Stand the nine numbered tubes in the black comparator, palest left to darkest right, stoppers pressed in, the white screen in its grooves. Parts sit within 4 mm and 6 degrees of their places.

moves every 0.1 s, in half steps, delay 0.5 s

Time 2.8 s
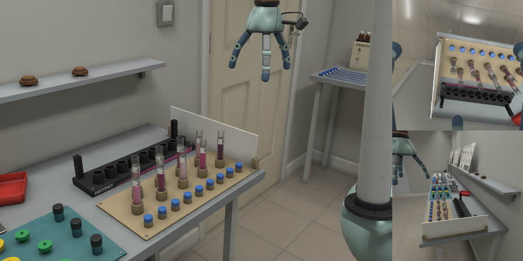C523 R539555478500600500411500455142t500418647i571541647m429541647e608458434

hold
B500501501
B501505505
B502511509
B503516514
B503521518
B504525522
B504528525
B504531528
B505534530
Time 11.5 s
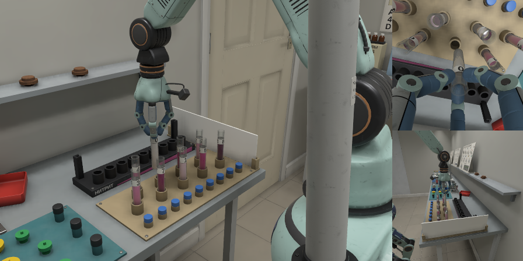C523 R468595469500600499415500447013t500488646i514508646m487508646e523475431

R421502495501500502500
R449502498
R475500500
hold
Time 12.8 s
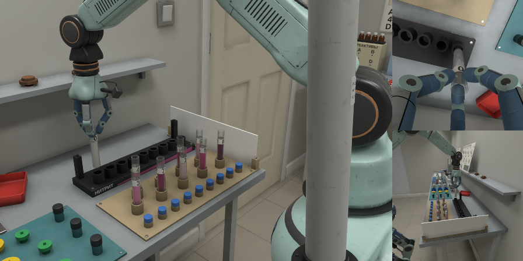C523 R433595468500600500415500447013t500488646i514508646m487508646e502492434

R500528500
R500518500
R500510500
hold
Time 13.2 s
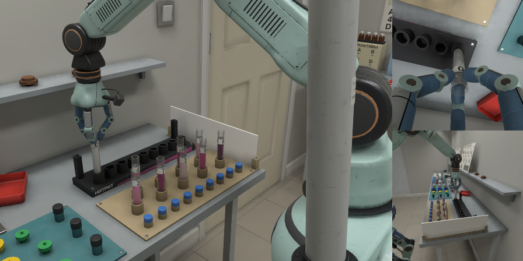C523 R433601468499600500415499447013t500488646i514508646m487508646e501494434

hold
Rt500509495i488494494m512493493
R500498500t500501500i499500500m501500500
Rt500498500i502501500m498501500
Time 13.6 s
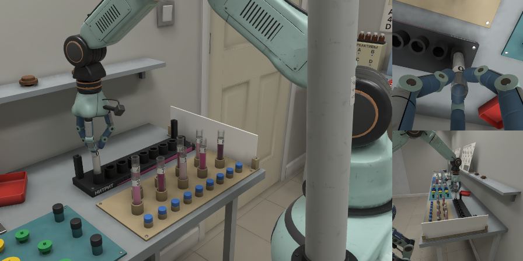C523 R433607468499600500415499447013t500488646i514508646m487508646e500496435

Rt500496500i503502500m497502500
R500498500t500489500i508504500m493504500
R500492500t500489500i508504500m493504500
R500470500t500493500i504502500m496502500
R502452499
R511454498
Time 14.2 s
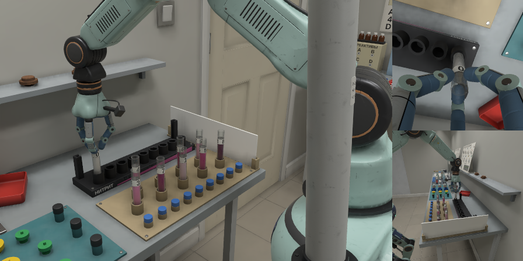C523 R433606468499600500415499447018t500486647i516509646m485509647e500496435

R525468500
R549486502
R572502501
R588508501
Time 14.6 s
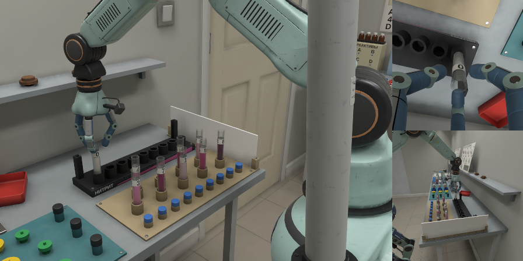C523 R433602468499600500415499447035t500475646i522513646m479513646e502493434

R596510503
R598510501499500498500
R598510501
R598510501
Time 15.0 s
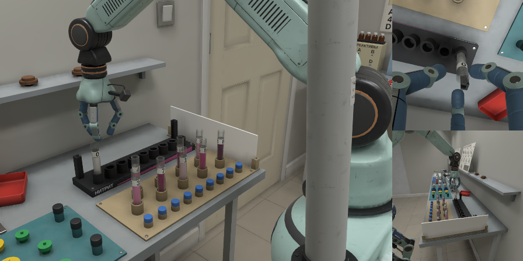C523 R441597468498600500415499447035t500475646i522513646m479513646e509486433

R598512501
R595510501
R588508501
R565506502
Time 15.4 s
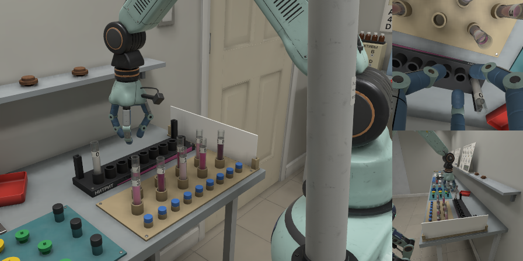C523 R461599468499600500415499447035t500475646i522513646m479513646e519477432

R539506501
R518502500
hold
R500500500
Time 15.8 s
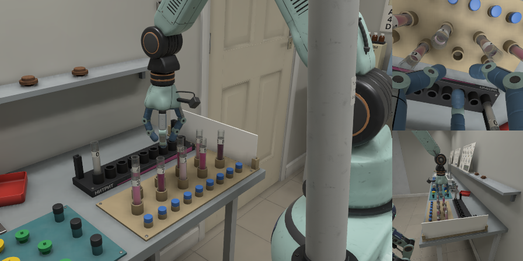C523 R483601468499600500415499447035t500475646i522513646m479513646e529471431

hold
R500504500t500505500i496498500m504497500
R500524500
R500544502t500505500m504497500
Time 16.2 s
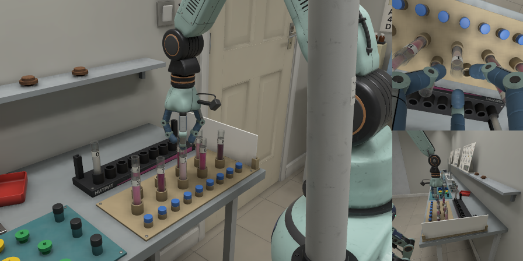C523 R491602468499600500415499447035t500475646i522513646m479513646e531470431

R500540502t500505500i496498500m504498500
R500526500t500505500m504498500
Rt500505500i496498500m504498500
R500502500500500500500t500505500i496498500m504497500
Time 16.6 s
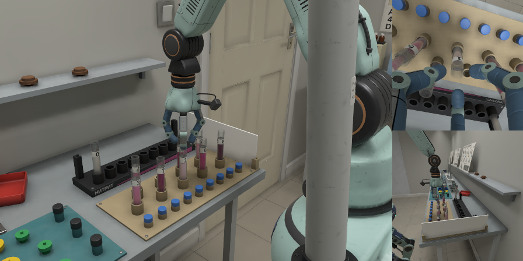C523 R491603468499600500415499447030t500477646i520512646m480511647e530471432

Rt500501500i496498500m502499500
R500498502t500504498i495497498m506497497
R500488500t500511494i487492492m515491491
R500474500t500518490i479487485m523487484
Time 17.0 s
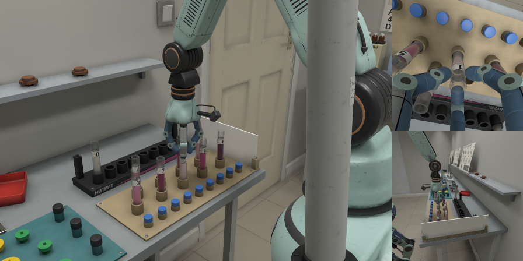C523 R491610468500600500415500447019t500484646i516510646m485509647e527474435

R500460500t500518490i478487485m523487484
R498450500t500518490
R490446500
R475450502
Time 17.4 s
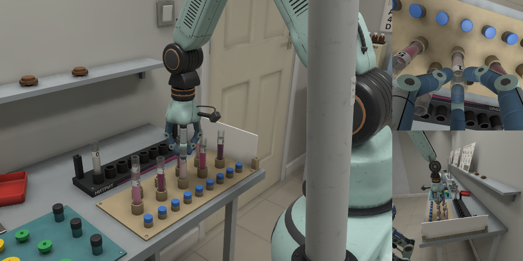C523 R491609468500600500415500447015t500486646i514508646m487508647e527474435

R447468506
R421486510
R404498512
R396502514
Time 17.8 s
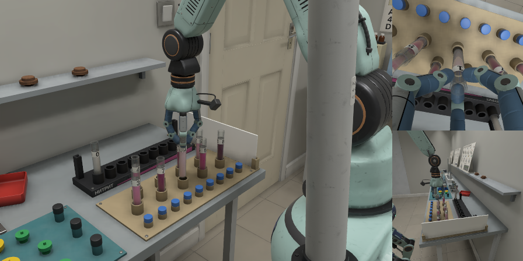C523 R490599468499600500415499447014t500486646i514508646m487507646e532470430

R394502513
R394502513
R396502512
R403502511
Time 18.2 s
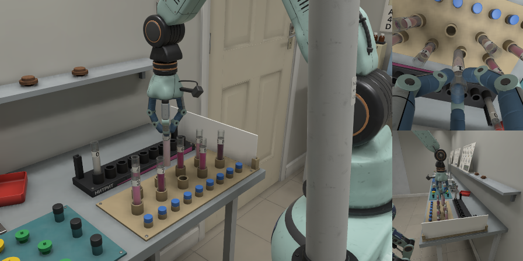C523 R474594470500600500415500447014t500486646i514508646m487507646e526473431

R426502509
R453502505
R477500503
hold
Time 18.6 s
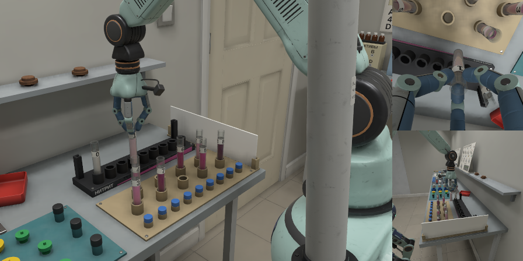C523 R451595473500600500415500447013t500486646i514508646m487507646e513483435

hold
hold
hold
R502508500
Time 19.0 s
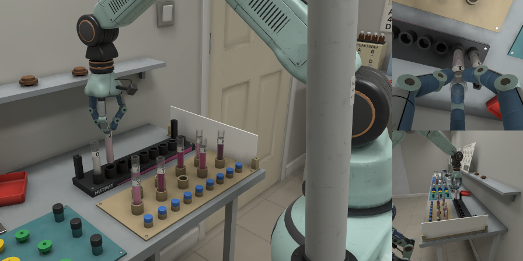C523 R439595475500600500415500447013t500486646i514508646m487507646e506490436

R501518502500500498500
R500524502m521487486
R498528501
R500532500
R502534500
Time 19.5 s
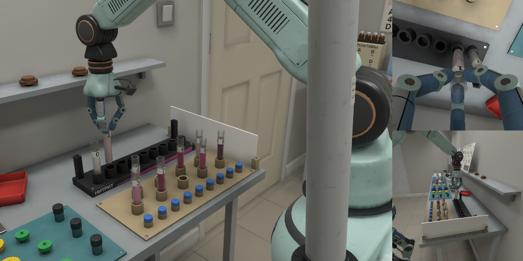C523 R439595475499600500415499447013t500486646i514508646m487507646e506490436

R500528500
R500518500
R500508500
hold
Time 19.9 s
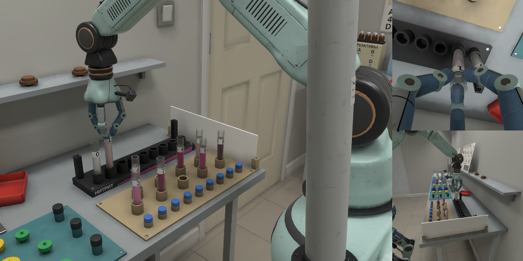C523 R439601475501600500415500447014t500486646i513508646m487507646e504493438

hold
Rt500514493i483491490m517490490
R500498500t500505498i494497497m506496497
Rt500499500i501500500m499500500
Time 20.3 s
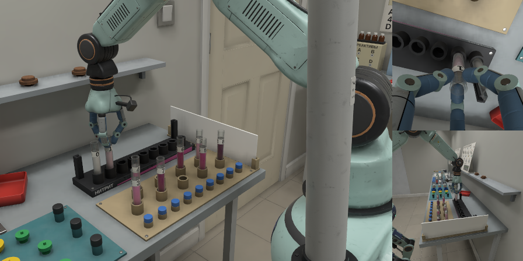C523 R440606475501600500415500447014t500486646i513508646m487507646e502495438

Rt500497500i503501500m498502500
R500496500t500495500i504502500m496502500
R500490500t500490500i508504500m493505500
R500472500t500492500i505503500m494504500
R502454500
